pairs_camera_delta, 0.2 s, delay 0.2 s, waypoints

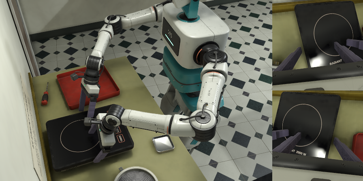R -241 117 1273, -22 92 34, -42 -40 81, 122. L -177 234 1146, -41 56 72, -24 -83 51, 121. Base. Camera 1035, 0 -74 -68

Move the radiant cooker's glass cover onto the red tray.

R: position x=+8 y=+11 z=-6 rotation rx=+0.4 ry=+0.0 rz=+0.7 | L: position x=-4 y=-7 z=+13 rotation rx=-0.3 ry=-0.4 rz=+0.2 | base forward=+0 left=+0 turn_left=+0.0
